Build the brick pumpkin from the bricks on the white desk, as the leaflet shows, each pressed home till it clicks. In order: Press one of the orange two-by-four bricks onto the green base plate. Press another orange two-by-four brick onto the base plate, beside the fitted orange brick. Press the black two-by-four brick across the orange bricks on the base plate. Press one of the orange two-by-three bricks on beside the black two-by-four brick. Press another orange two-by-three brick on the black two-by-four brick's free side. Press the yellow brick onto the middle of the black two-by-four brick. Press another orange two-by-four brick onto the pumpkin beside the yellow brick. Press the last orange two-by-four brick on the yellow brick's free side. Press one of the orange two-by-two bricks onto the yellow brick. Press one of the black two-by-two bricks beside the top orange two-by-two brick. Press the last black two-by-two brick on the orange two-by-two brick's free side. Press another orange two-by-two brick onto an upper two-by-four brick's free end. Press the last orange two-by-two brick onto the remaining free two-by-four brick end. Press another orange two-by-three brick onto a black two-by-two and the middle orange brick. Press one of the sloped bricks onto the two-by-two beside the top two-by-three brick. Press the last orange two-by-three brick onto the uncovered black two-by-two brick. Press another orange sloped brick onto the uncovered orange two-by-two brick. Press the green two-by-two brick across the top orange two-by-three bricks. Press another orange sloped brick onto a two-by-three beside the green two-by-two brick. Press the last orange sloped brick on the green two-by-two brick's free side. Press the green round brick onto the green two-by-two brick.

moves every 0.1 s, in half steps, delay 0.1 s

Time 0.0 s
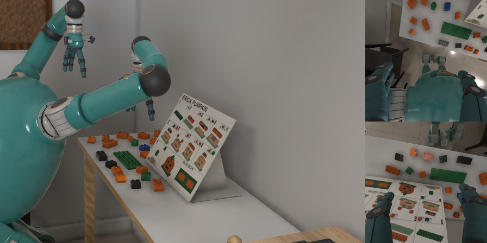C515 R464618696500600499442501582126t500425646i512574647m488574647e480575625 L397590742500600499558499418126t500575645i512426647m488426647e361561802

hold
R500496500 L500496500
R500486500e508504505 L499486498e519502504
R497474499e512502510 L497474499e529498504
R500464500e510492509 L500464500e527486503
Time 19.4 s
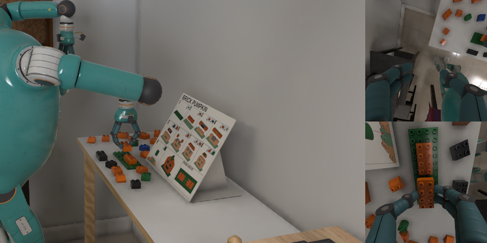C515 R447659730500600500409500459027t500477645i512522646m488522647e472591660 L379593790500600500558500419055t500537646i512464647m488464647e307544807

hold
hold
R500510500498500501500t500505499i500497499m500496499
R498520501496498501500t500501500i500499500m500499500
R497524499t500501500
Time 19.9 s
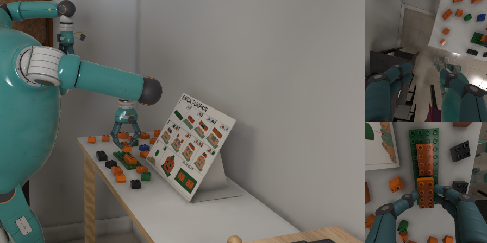C515 R447660730499600499409499459027t500477645i512522646m488522647e472591660 L379593790500600500558500419055t500537646i512464647m488464647e307544807

R499524498t500501500i500499500m500499500
R501520497m500499500
R501514497
R502510499t500502499
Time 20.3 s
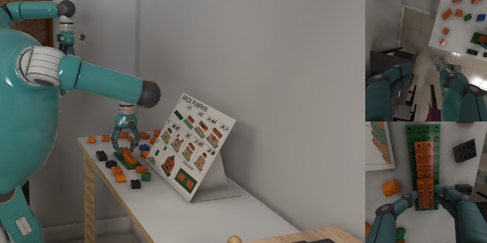C515 R447665729499600498409498458029t500476646i512523647m488522647e471594661 L379593790500600500558500419055t500537646i512464647m488464647e307545807

R500508500
R500506500t500503499m500498499
hold
Ri500498499
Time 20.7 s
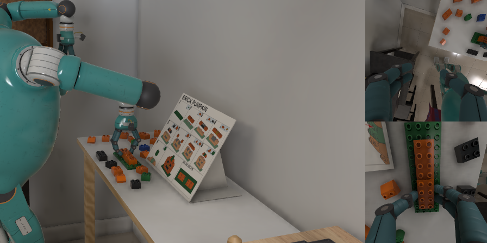C515 R447666729499600498409498458029t500476645i512523647m488522647e471594660 L379593790500600500558500419055t500537646i512464647m488464647e307544807

Rt500503499
Rt500499499i500502499m500502499
R500500500t500498499
R500494500i500503500m500503500
R500478500501502502500t500498500
R502464499500504504500m500502501
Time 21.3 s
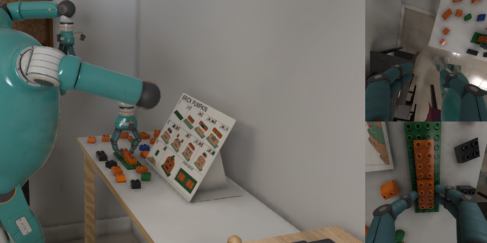C515 R447666729499600498409498458033t500475644i512525646m488524646e471594660 L379593790500600500558500419055t500537646i512464647m488464647e307545807

R502472499t500499501
Rt500499501
hold
hold
R500502500t500505500i500496500m500494500
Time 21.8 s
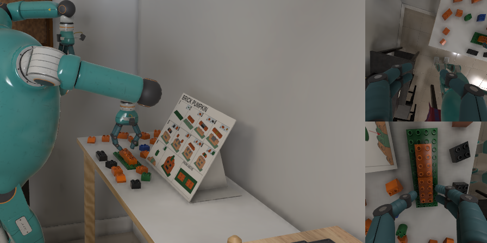C515 R447661729497600498408496460035t500473645i512526646m488526647e472592660 L379593790500600500558500419055t500537646i512464647m488464647e307545807

hold
R500504500t500505500i500496500
R500506500t500505500i500496500m500494500
R500514500t500505500i500496500
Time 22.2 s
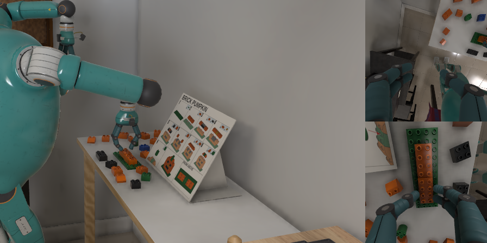C515 R447662729497600498408496460026t500478645i512522646m488520647e472592660 L379593790500600500558500419055t500537646i512464647m488464647e307544807

R500520500i500496500
R500526500i500499500m500498499
R502532499499500503500t500504498i500498499m500495498
R504530500493500515500
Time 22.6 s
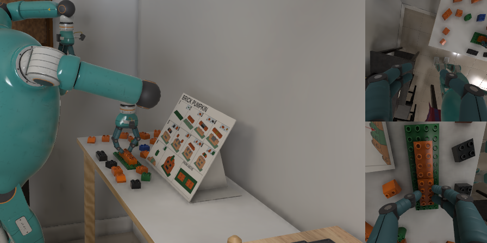C515 R447664729497600498409496460019t500482645i512519646m488518646e471594660 L379593790500600501558500419055t500537646i512464647m488464647e307544807

R505526502487500528500t500504499i500498500
R503524501489500521500m500494500
hold
R495522498499500503500
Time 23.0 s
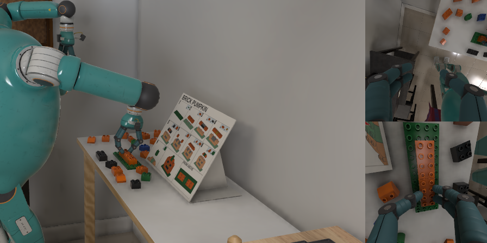C515 R448665730483598493410481460018t500485643i512521646m488521647e470595661 L379594790500600500558500419055t500537646i512464647m488464647e307545807

hold
hold
R494510496m500494499
R494498496t500501500i500499500m500498500
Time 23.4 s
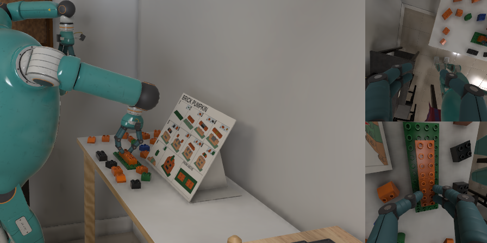C515 R448665730483598493410481461018t500485643i512521646m488521647e470595661 L379594790500600500558500419055t500537646i512464647m488464647e307545807

R495492498t500499500i500501500m500501500
R493486498499500498500t500498500i500504500m500503500
R481478496500500496500t500497500i500505500m500505500
R466474494503502492500t500488501i500510500m500510500
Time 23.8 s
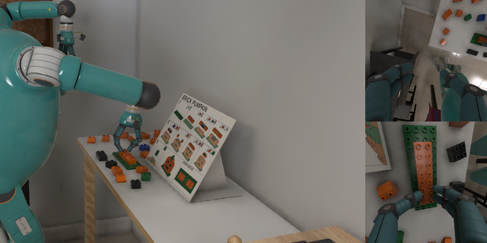C515 R447663729484598492410482461021t500483644i512522646m488522647e471595661 L379593790500600500558500419055t500537646i512464647m488464647e307545807

R443478492506502489500t500482501i500514500m500514499e503486503
R427488489507502485500t500484501i500511500
R424502491507504485500t500490501
R432512490505504485500t500495501
